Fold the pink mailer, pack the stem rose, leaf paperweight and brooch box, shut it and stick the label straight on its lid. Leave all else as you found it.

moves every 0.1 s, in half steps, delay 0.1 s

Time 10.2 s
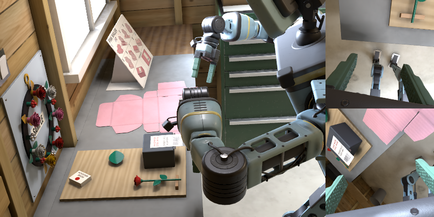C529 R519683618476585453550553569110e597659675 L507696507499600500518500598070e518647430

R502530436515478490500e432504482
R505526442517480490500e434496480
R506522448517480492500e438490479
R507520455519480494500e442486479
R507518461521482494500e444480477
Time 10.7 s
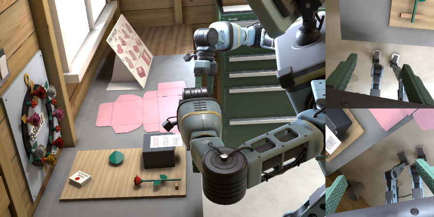C529 R520691601492593463539537585110e579658670 L507696507499600500518500598070e518647430

R508516469523484495500e448478478
R507512475523484497500e452476478
R506512481520486498500e458476479
R506508485520488500500e464474480
R505508491518490500500e468476480
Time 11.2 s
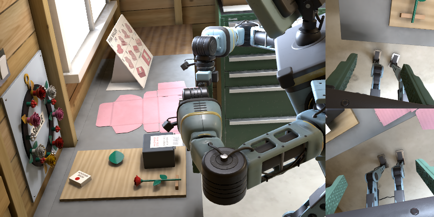C529 R521694594499598482526517595110e567651664 L507696507499600500518500598070e518647430

R503506494518492500500e472478483
R502504496516492500500
R500502498512494499500e482482486
R502504500510496499500
R500502500508496501500
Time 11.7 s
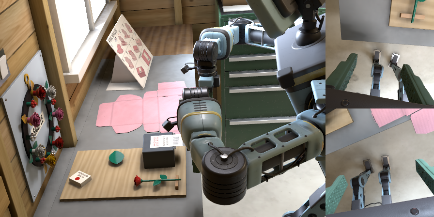C529 R522696593500600497520503598110e561647660 L507695507499600500518500598070e518647430

hold
Re498490500
hold
hold
R500498500502500500500
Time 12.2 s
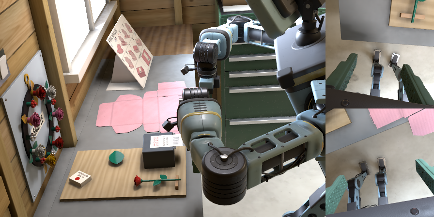C529 R522696593500600499518501598110e561645660 L507696507499600500518500598070e518648430

hold
R500500500500500500500
B501498501
B501495501
B502492502
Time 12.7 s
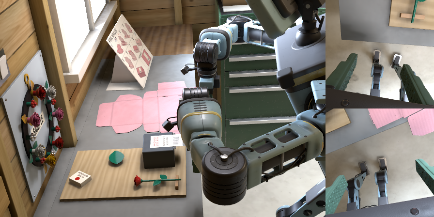C529 R522696593500600500518500598110e560645661 L507696507499600500518500598070e518648431

B502489502
B503487503
B503485503
B504483504
B505480504
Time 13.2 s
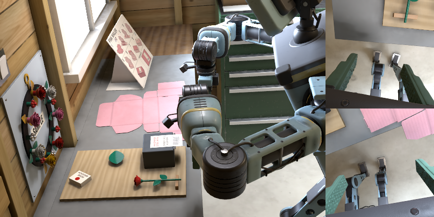C529 R521696599500600500517500599110e558645668 L507696513499600500517500599070e519648437

B505478505
B505476505
B506474506
B507472506
B507471507
